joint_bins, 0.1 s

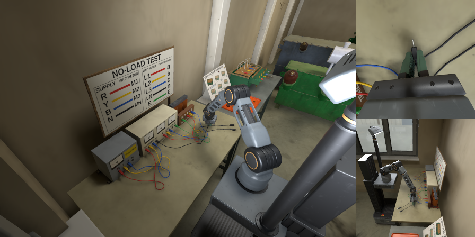R joints 35 51 92 -38 26 80, 480 -353 20, 6 -37 -93, -99 -14 -1, 11. Torso joints 509. Base. Camera 67 616 872, 47 -63 -62, -79 -61 2

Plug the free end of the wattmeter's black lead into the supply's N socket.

128 125 130 130 129 126 0 128 128 128 128
